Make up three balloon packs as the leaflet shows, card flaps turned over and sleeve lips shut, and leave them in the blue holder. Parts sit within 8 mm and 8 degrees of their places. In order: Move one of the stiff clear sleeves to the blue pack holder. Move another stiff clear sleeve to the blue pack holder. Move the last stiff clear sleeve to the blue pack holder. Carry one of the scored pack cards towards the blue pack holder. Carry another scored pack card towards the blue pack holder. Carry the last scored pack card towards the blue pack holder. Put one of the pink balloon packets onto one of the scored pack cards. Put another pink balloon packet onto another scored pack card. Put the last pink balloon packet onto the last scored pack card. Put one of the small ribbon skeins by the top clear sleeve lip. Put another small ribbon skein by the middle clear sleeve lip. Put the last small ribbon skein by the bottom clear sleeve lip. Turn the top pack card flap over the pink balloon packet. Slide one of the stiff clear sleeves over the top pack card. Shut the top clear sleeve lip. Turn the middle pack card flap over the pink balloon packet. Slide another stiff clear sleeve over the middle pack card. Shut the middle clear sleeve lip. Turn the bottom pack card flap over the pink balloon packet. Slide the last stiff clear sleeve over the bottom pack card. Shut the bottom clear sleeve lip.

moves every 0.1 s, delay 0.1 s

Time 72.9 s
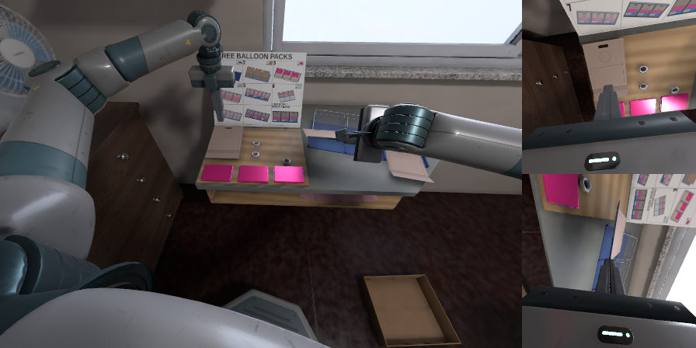C550 R574597370508569571509428569000e644554283 L463600402500600500600499497000e396547350 E518550

R569500484500503499500
R569500484e533498441
R568500484500503500500e529495442
R567502485
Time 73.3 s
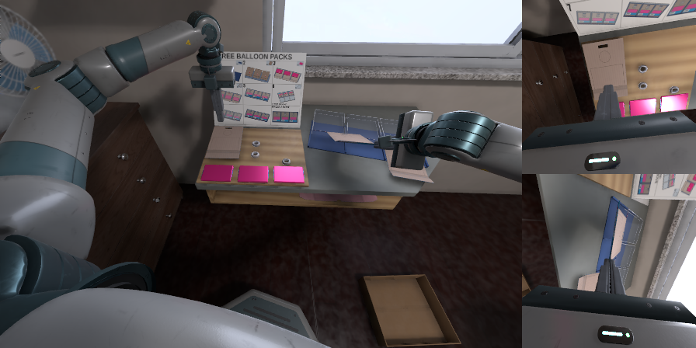C550 R594598365510569571510428569000e653555268 L463600402500600500600500497000e396547351 E518550

R558511487501502500500
R546520492 L500498499
R529525499
R516523506
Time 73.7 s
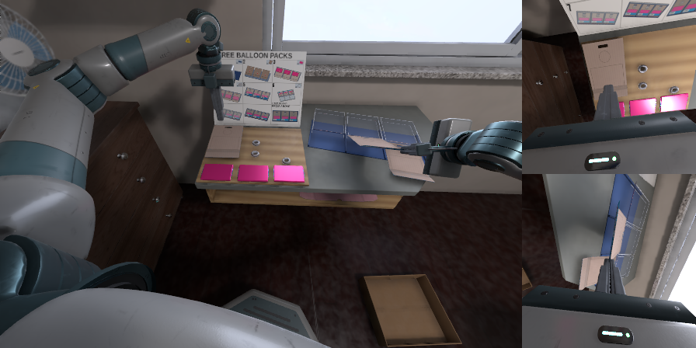C550 R613601362512569571512428568000e660553251 L463598402500600500600500497000e396546351 E518550

R506515507
hold
hold
hold
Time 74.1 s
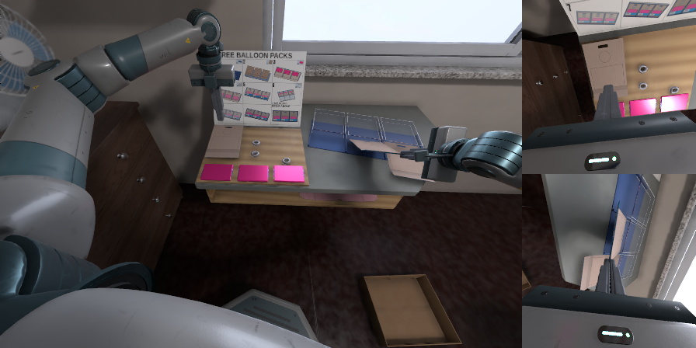C550 R615606364512569571511428568000e661557249 L463599402500600500600500497000e396546351 E518550

hold
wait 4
R498499499
hold
hold
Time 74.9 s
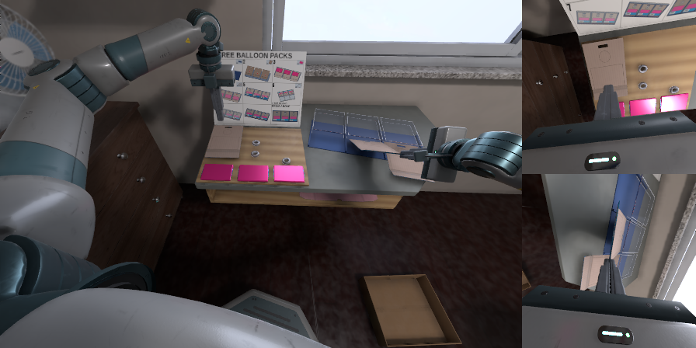C550 R615606364512569572512427568000e661557249 L463599402500600500600500497000e396546351 E518550

hold
hold
R500501504
R501504509
R501505512
